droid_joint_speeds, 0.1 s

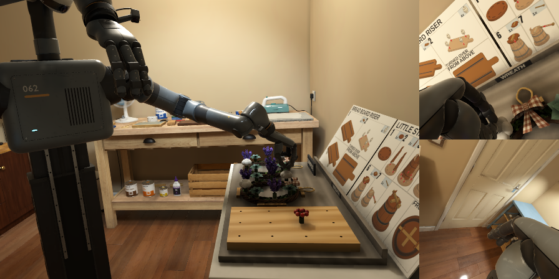R joints 103 42 -62 94 -106 96 -108, 501 65 429, 0 0 -100, 100 0 0, 96, tips 17 -13 122, 29 106 123, 6 107 125, -18 107 121. L joints -37 60 21 108 29 -65 68, 351 663 104, -1 2 -100, -46 -89 -1, 0, tips 18 -42 120, 24 -55 123, 6 -56 123, -13 -40 65. Torso joints 710. Base. Camera 1076 -143 449, -81 54 -21, 57 82 -7

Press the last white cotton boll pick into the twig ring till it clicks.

[0.00, -0.01, -0.01, -0.02, 0.00, 0.00, 0.00, 0.00, 0.000, 0.000, 0.000, 0.000, 0.000, 0.000, 0.000, 0.000, 0.000, 0.000, 0.000, 0.000, 0.03, -0.05, -0.10, -0.07, -0.08, 0.08, 0.02, 0.97, 0.001, -0.014, -0.002, -0.002, 0.015, 0.002, 0.000, 0.015, 0.001, 0.000, 0.000, 0.000, 0.000, 0.000, 0.000, 0.00]
